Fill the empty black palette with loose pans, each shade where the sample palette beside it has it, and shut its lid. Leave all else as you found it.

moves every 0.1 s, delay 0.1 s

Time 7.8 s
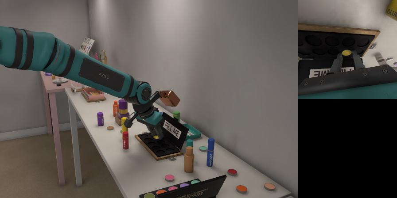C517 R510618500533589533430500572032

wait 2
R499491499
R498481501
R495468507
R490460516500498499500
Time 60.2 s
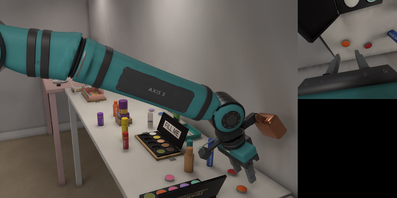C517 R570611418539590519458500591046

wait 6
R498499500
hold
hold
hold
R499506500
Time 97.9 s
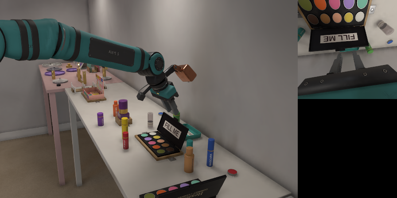C517 R526593502541587527445500583032

R521519496500511499500
R512519497500506499500
R506515498
hold
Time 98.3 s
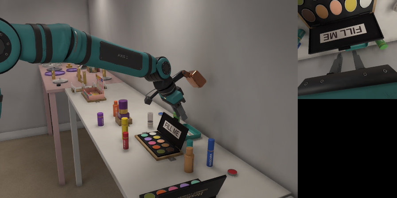C517 R534599501545587521458500591032

R500502499
hold
hold
R495498497
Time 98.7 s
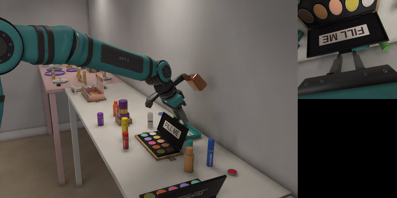C517 R535601501546587520459500591032

R490496495501500500500
R481494491
R472493488
R465495484
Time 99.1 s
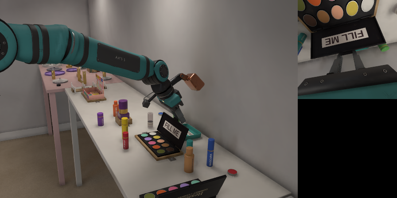C517 R531600499546586521459500591032

R460498483
R459504482
R460510483
R463516483
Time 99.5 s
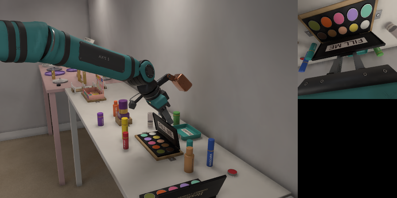C517 R518600493546586521459500591032

R465522485
R471527487
R477530489
R485528492
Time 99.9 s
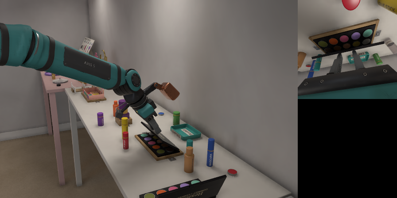C517 R507608488546586521459500591032

R490523495
R495517498
R497513499
R499509499
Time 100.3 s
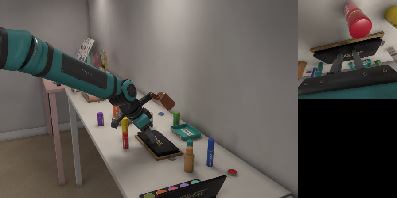C517 R504616487546586521459500591032

R499510499
R499510499
hold
hold
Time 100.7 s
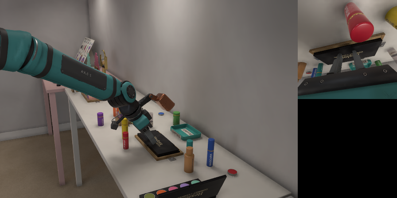C517 R504617487547586521459500591032

R499500499
R499489499
R498469499499500501500
R495449497
R487439494
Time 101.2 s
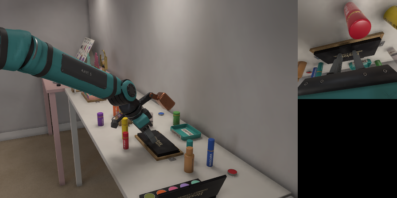C517 R504614487546586521459500591032

R480443490500500500540
R475454488500500500540
R474466488500500500540
R479478491500500500540
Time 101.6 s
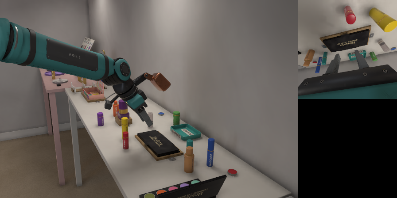C517 R498595484546586521459500591057

R486486494500500500535
R493493496
R497496498
hold
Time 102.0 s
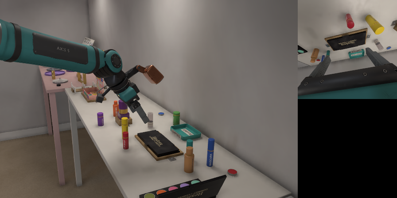C517 R493589482546586520459500591110

hold
hold
hold
hold
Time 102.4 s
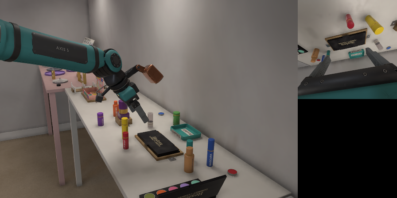C517 R493589481546586520459500591110

hold
hold
hold
hold
